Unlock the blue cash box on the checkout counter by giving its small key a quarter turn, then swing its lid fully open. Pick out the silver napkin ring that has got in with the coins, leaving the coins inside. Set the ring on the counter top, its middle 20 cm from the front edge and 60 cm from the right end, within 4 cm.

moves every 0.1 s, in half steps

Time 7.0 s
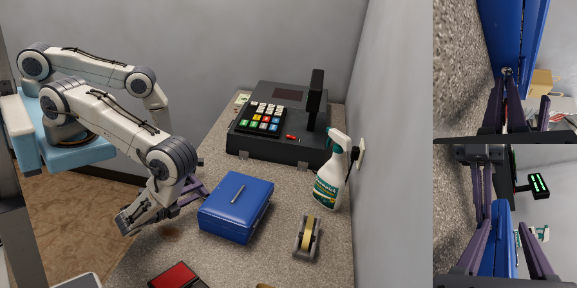C529 R495673479572506569522403486046e482606415 L502684484558515420518402494005e443604535

R522500497496506501500
R532500495496510501500
R536502494494512502500
R536502494494512502500
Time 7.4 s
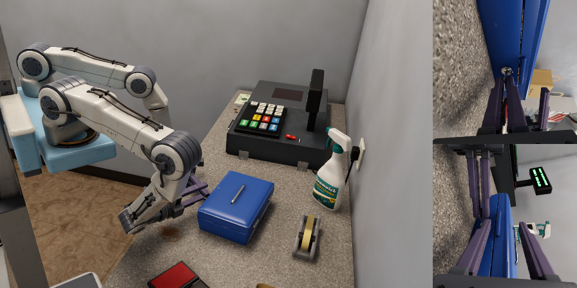C529 R500673478575508566522403487046e485604419 L502684484558516420518402494005e443604535

R532500495497510503500
R524492496501508510500
R515482495508508518500
R509474495512508523500
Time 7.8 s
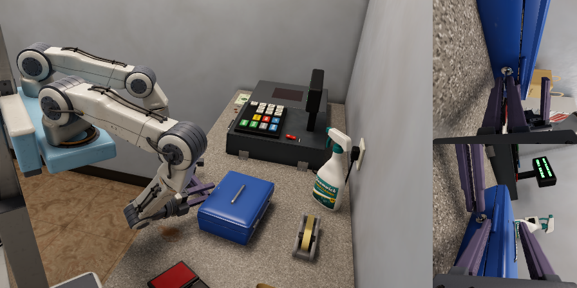C529 R505672477578512561527405486047e487600424 L502684484558515420518402494005e443604535

R509470495516506526500
R511464494516506526500
R513460494516506526500
R514460493516506528500
